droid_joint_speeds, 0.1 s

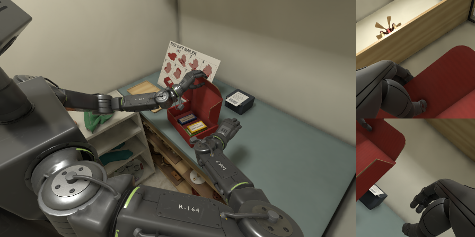R joints 79 57 -111 117 -25 -56 112, 574 -190 952, 68 9 -73, 72 10 68, 26, tips 13 20 104, 18 59 105, 3 59 105, -11 60 102, -23 61 92. L joints 39 22 -52 90 -70 -32 107, 664 29 1039, 91 -29 -29, -29 7 -96, 16, tips 13 -27 103, 18 -57 105, 3 -55 104, -11 -53 102, -23 -62 92. Torso joints 731. Base. Camera 124 -425 1488, 45 55 -70, 74 -67 -6

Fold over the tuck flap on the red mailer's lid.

[0.00, 0.01, 0.00, 0.01, 0.00, 0.00, 0.00, 0.67, 0.000, 0.000, 0.000, 0.000, 0.000, 0.000, 0.000, 0.000, 0.000, 0.000, 0.000, 0.000, 0.000, 0.000, 0.000, -0.05, 0.01, -0.08, -0.11, -0.46, -0.17, 0.41, 0.92, -0.007, 0.010, 0.004, 0.000, 0.000, 0.000, 0.000, 0.000, 0.000, -0.001, -0.010, 0.006, 0.000, 0.000, 0.000, -0.001, 0.000, 0.000, 0.00]
